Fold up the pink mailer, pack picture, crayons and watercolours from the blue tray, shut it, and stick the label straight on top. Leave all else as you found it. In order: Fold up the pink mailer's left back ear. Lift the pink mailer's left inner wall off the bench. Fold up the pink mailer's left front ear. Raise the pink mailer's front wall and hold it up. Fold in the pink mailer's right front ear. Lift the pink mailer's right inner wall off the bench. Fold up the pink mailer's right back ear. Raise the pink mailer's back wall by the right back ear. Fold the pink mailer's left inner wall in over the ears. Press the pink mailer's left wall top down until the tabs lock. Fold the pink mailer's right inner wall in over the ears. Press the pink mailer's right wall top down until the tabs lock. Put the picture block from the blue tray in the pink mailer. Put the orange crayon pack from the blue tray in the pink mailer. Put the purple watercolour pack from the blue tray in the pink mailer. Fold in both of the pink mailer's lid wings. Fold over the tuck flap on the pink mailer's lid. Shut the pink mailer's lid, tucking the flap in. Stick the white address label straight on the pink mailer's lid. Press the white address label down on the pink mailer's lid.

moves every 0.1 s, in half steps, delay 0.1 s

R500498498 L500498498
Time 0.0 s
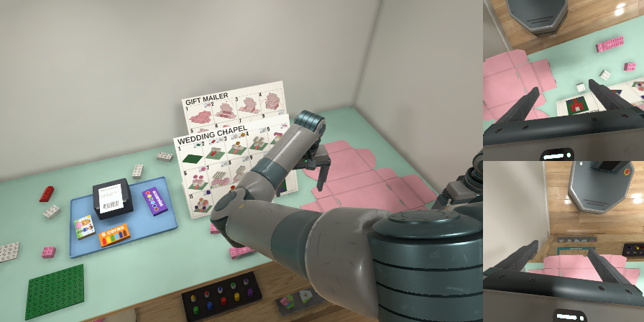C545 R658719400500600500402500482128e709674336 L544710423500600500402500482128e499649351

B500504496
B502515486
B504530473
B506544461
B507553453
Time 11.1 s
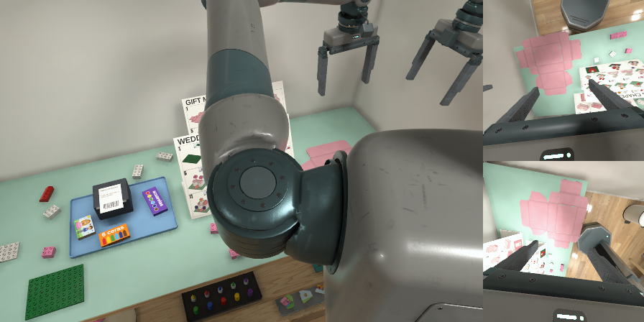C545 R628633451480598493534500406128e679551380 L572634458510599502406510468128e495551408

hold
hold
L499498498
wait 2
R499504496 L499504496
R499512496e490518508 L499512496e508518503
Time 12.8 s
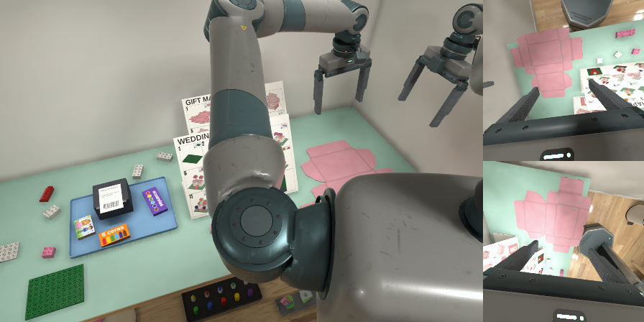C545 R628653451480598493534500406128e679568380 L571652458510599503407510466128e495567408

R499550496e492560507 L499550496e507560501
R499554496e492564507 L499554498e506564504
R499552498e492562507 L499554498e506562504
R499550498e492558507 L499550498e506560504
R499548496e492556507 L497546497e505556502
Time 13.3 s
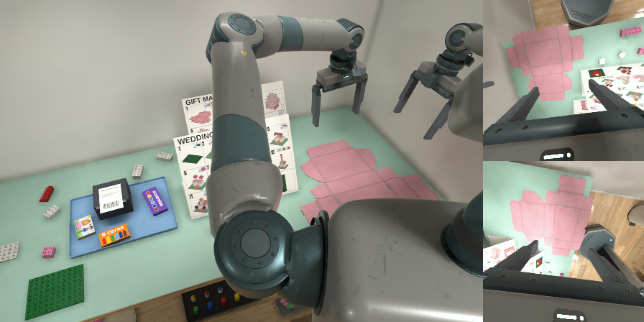C545 R628664451480598493534500406128e679580380 L572664458510599503407510466128e495579408

R499550496e492558507 L497550497e505558502
R497550497e492560507 L497550497e505558502
R497548497e492558507 L499550498e508560503
R497548499e492558507 L499548498e507558501
R499550498e494560507 L499550498e507560501
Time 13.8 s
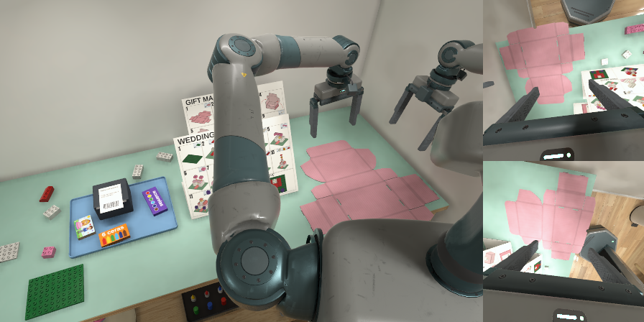C545 R628675451480598493534500406128e679591381 L571675458510599503407510466128e495590408

R499550498e493560505 L499550496e505560502
R499552496e494562507 L499552496e505562502
R499550496e493560505 L499550496e505560502
R499550496e493560505 L499552498e505560502
R499552496e494560507 L499552498e505560502
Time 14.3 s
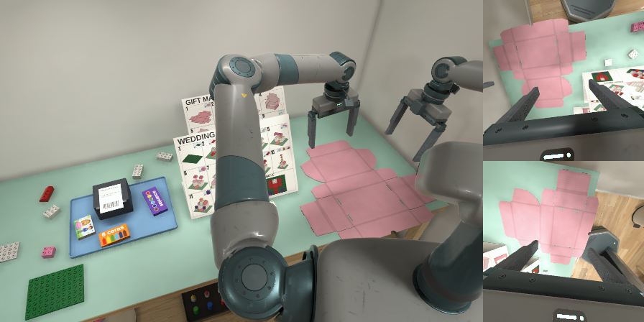C545 R628687451480598493534500406128e679602381 L571686458510599503407510466128e495602408

R499550498e494558507 L499550498e505558502
R499550498e494556507 L499548496e505558502
R499548498e494556507 L499548496e505556502
R499544496e493554505 L497546497e505554502
R499546496e493556505 L497548499e505556502
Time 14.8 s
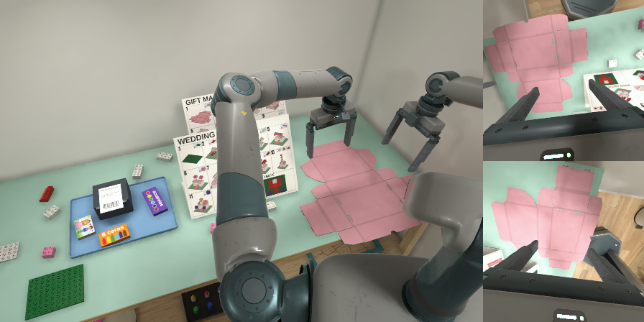C545 R628698451480598493534500406128e679613381 L571697458510599503407510466128e495613408

R499548498e493558505 L499548498e507558501
R499554498e494562507 L499554498e505562502
R499550498e494560507 L499550498e505560502
R499550496e494558507 L499548498e505558502
R499546496e493556505 L499546498e505556502
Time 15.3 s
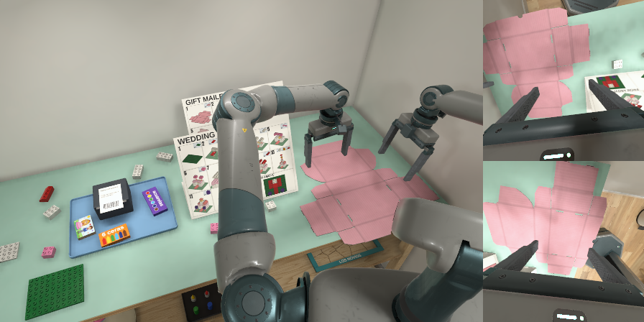C545 R628709451480598493534500406128e679625381 L571708458510599503407510466128e495624408

R499544496e491554506 L499544496e505554502
R499536498e491550506 L499538496e504552500
R497528499e491542506 L499528498e504542500
R497518499 L499518498
hold
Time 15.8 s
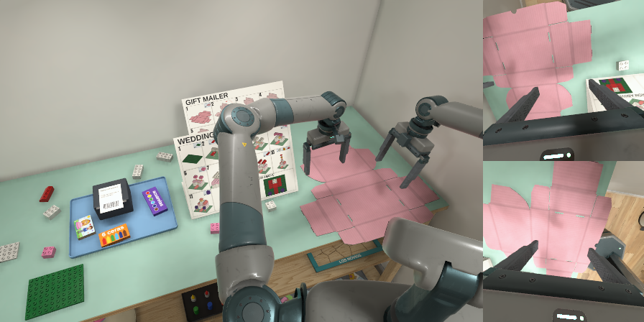C545 R628717451480598493534500406128e679634380 L571717458510599503407510466128e495634408

hold
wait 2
L497500499
hold
hold
R499540496500500500468 L498540494502502499460
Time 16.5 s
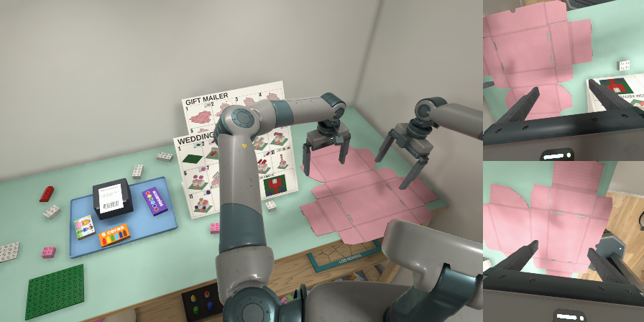C545 R628718451480598493534500406128e679636380 L571718458510599503407510466128e495635408

R498582494 L499580492502502499460
R498616494e495564519 L499614492502502499460
R497618499e490562519 L500614496500500500482e512564514
R497582499 L499580496
L499538496
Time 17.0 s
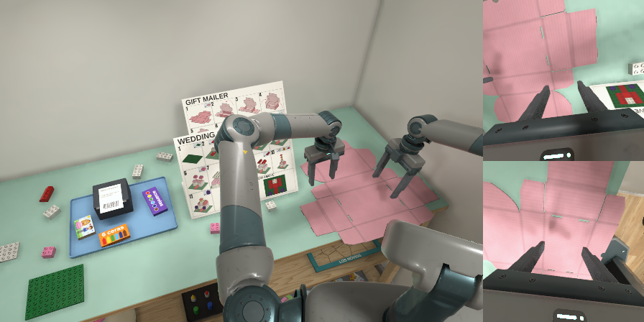C545 R627737450480598492534499406096e679644383 L571736457510599503406510467072e495644410

hold
hold
hold
hold
R499500498
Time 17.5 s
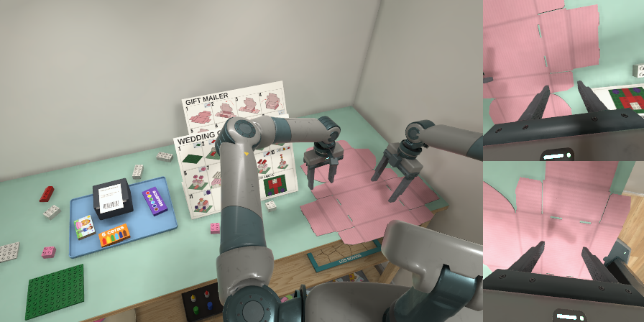C545 R627739450480598493534500406096e679647383 L571739457510599503406510467072e496646411

L499498498
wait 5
L499496496
hold
hold
L499498498
hold
hold
R499512498 L499514498
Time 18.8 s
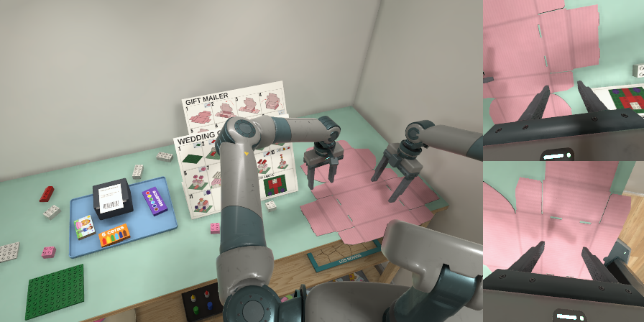C545 R627740450480598493534500406096e679647383 L571738457510599503406510467072e496646411

R500528500502500499500 L499528498
R498540501 L498528501
R498540501 L498516501502502499500
R497532499 L499504498
R499524496
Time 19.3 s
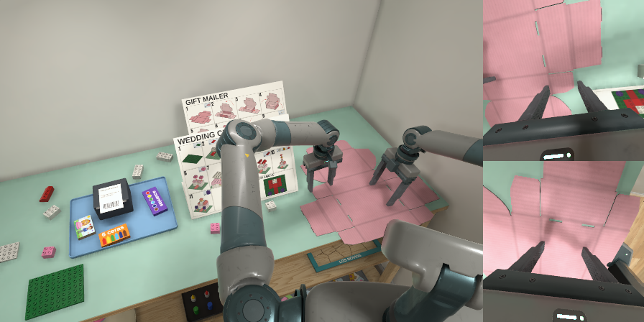C545 R627746451480598493534500406096e679650384 L571743457510599504406511467072e496648411

R499516498
R499514498
R497514499
R499518498
R499520498
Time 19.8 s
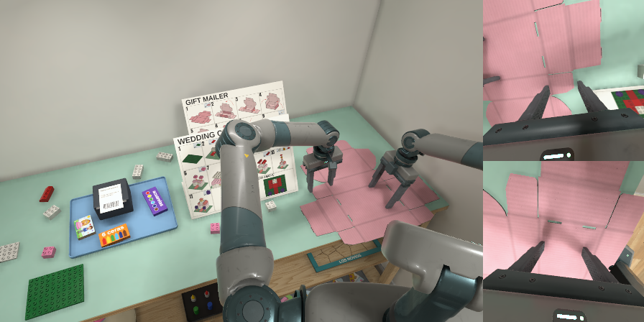C545 R627749450481598493534500406096e678653385 L571742457510599504406511468072e496648411

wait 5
L501500502
hold
hold
hold
L503518501498498501500
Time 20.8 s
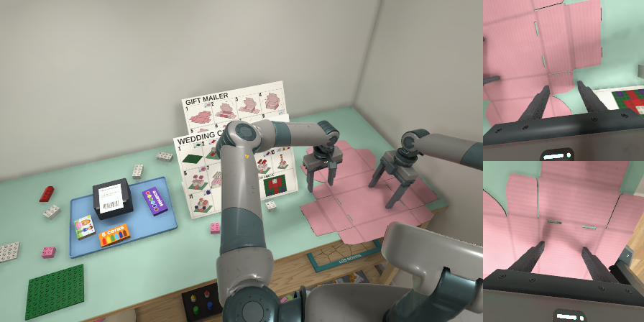C545 R627749450481598493534500406096e678653385 L571743457510599504406511468072e496649411

L505534502
L505540502
L505528502
L508514503
L513504506
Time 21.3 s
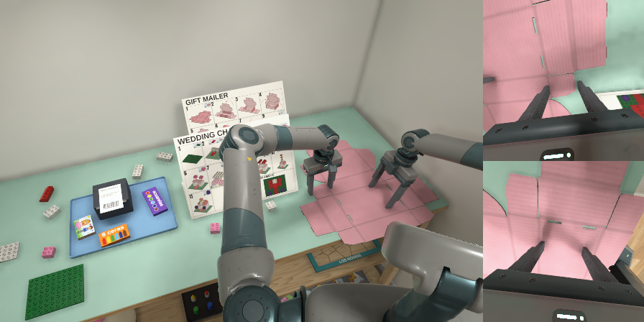C545 R627749450481598493534500406096e678653385 L572748458510599503406510467072e498653412

L517502506
L517502506
L515502505
R497520499500500500500
L512498504501500497500
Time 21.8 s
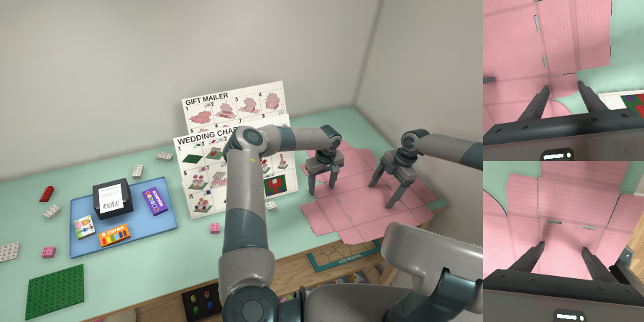C545 R627749451481598493534500406096e678653385 L574749458508600503406509466074e501654412

L512496502
L512490502
L513484499e501488497
L513476501503500492500
L515470500504500490500
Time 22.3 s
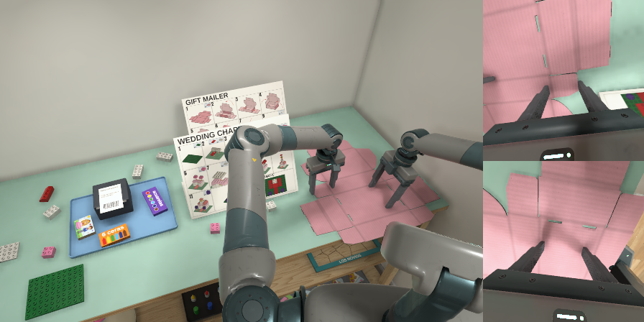C545 R627749451482598494533500406096e678653385 L574748459508600503406508466074e502653412

L518464501505500485500
L522462502505500481500
L526460505506500478500
L531462507506500478500
L538464508505500481500
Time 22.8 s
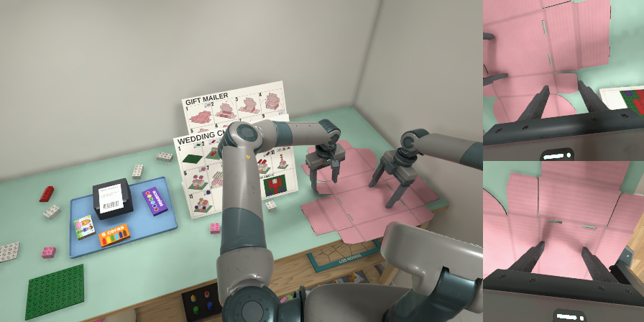C545 R628749451482598494533500406096e678653385 L576741460516599506407517467074e497650411

L543468511504498483500
L548476513
L553484515503500490500
L558494516
L561504517e549514504
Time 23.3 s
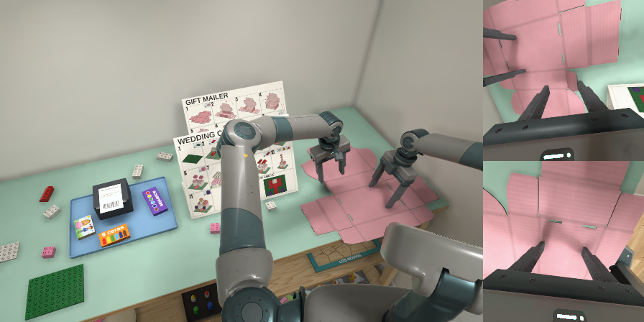C545 R628749451482598494533500406096e678653385 L582732462523597508409524467073e498648411

L561518517501500497500
L559530517498500501500
L556542516498500505500
L552554516497500508500
L543562511497500508500
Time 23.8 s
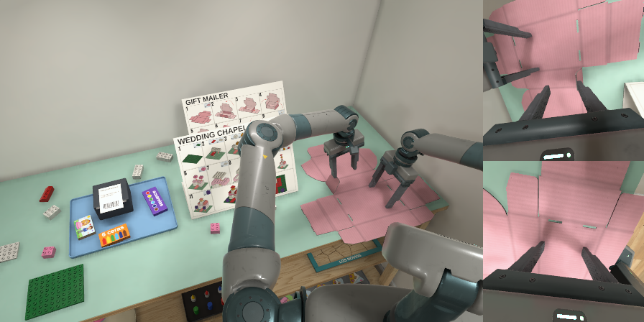C545 R628749451481598494533500406096e678653385 L595731466521597507408523467070e513649412

L534564510497498508500
L528542510499500507500
L522540506499500509500
L515540505498500512500
L510532503497500510500
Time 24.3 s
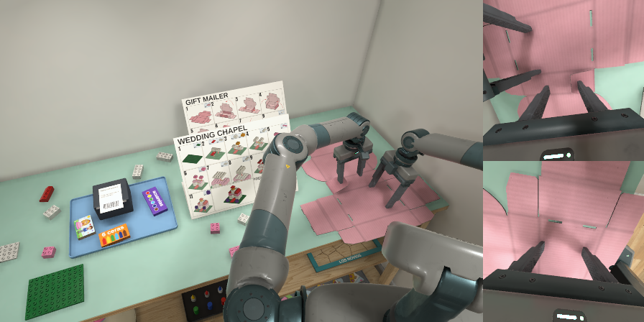C545 R628749451481598494533500406096e678653385 L602742468514599504407515467072e529659410

L504522500499500507500
L500502500
L500458500
L497412497e493444499
L483384483
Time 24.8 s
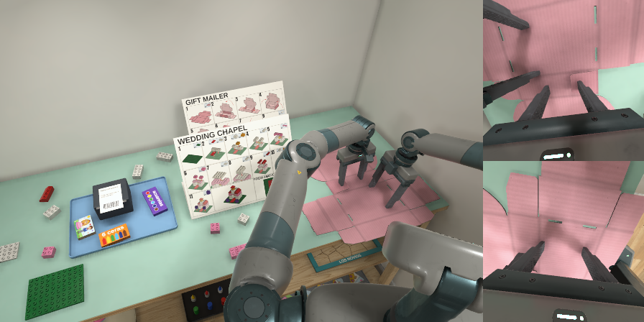C545 R628749451481598494533500406096e678653385 L603745469509600503406510467072e536663409

L464388463
L443426439
L425462420e378434508
L414488405e372444502
Re493510505 L407498397e373448495
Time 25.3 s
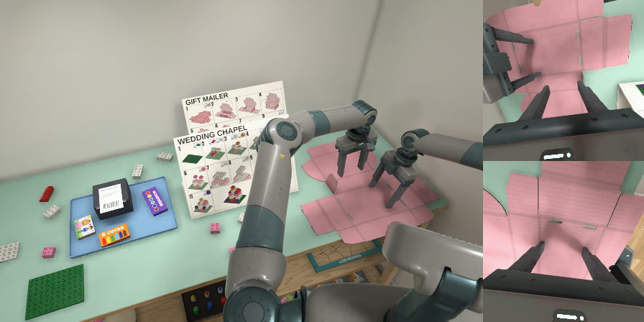C545 R628749451481598494533500406096e678653385 L596726460509599504406510467072e520644410

L402508395
L400518396
L401532400
L404544405e403496485
L419568421e425514491
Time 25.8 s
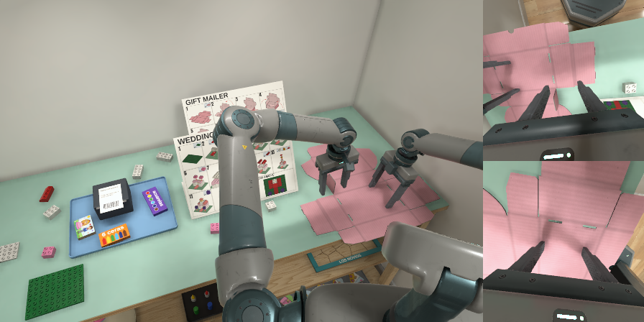C545 R628749451481598494533500406096e677652385 L576728439510599505406511467072e493635408

L434588438e450532499
L460576460
L481546480
L493516494
hold
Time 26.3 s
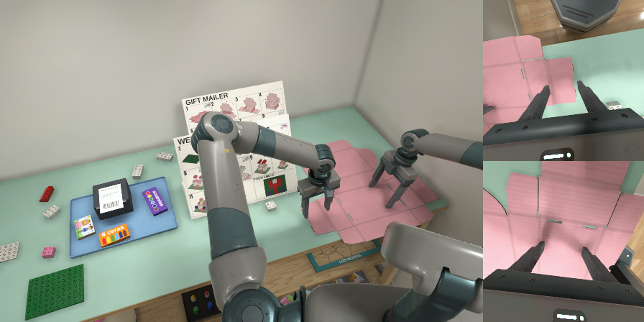C545 R628749451481598494533500406096e677652385 L563742427510599504406510467072e482639407

hold
hold
L506520504
L509538507500502500500
L511542506
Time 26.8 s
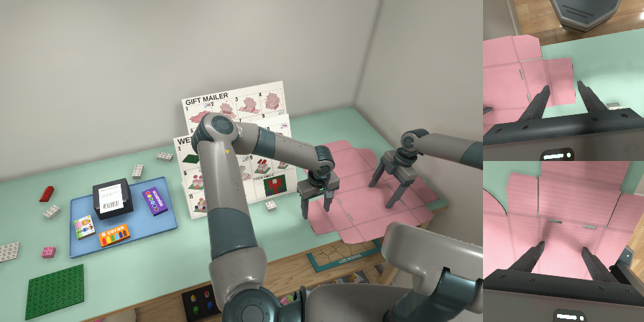C545 R628749451481598494533500406096e677652385 L563744427510599503406510467072e482640407

L509530505
L510514504
L512506504
L517502506
L517502506
